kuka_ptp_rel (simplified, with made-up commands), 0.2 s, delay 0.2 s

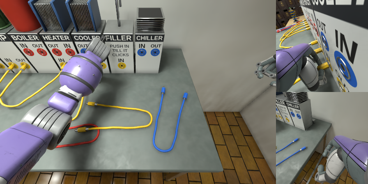R joints 91 89 -72 94 116 -65 -1, 420 -399 192, -26 42 -87, 96 17 -20, 16, tips 17 25 106, 17 69 108, 6 43 75, -10 40 66. L joints 64 10 -28 68 -15 -96 108, 639 244 43, 35 -2 -94, -5 -100 0, 2, tips 17 -35 105, 18 -60 108, 7 -46 62, -10 -43 56. Torso joints 469. Base. Head 0 52. Camera 141 1 501, 62 0 -79, 0 -100 0

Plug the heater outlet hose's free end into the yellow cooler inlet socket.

R: PTP_REL {A1 -0.02, A2 -0.04, A3 -0.02, A4 -0.08, A5 0.02, A6 0.00, A7 -0.05}
R: GRIP(16.4)
L: PTP_REL {A1 0.64, A2 -0.52, A3 -0.06, A4 -1.33, A5 -0.14, A6 0.48, A7 0.18}
L: GRIP(0.0)
